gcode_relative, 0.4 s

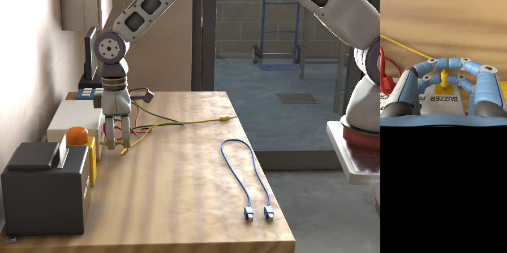R 909 22 26, -4 -1 -100, -21 98 0, 0, tips 18 4 128, 18 14 127, -18 12 131, -18 -10 130. Base. Camera 635 1332 536, 7 -94 -32, -100 -8 1

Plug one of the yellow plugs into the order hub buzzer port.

G91 G1 X6.5 Y1.0 Z0.0
